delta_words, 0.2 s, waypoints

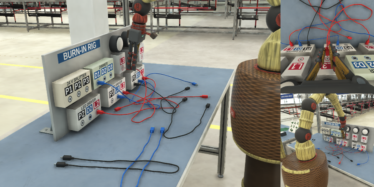R -50 384 1433, -19 98 8, -37 0 -93, 14. Camera 558, -1 35 94, 100 4 0

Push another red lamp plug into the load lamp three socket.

R left 2 close 14
